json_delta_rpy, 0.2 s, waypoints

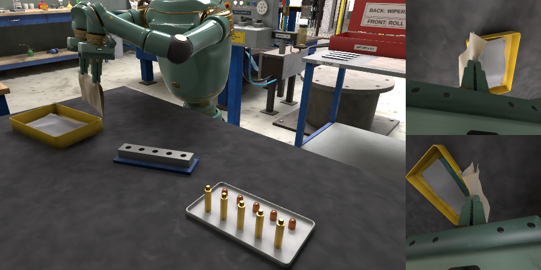R 576 -54 192, 19 1 -98, -97 18 -18, 2. L 603 92 193, 18 0 -98, 97 -18 18, 2. Base. Camera 1099 1095 486, -65 -63 -44, -70 72 0

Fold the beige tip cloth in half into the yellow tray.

{"right": {"position": {"x": 37.6, "y": -9.1, "z": 1.9}, "rotation": {"roll": -0.9, "pitch": -5.0, "yaw": 4.5}}, "left": {"position": {"x": 26.5, "y": -8.8, "z": 1.1}, "rotation": {"roll": -0.6, "pitch": -5.3, "yaw": 4.0}, "grip": 0.03}, "base": {"forward": 0.0, "left": -0.1, "turn_left": 0.0}}
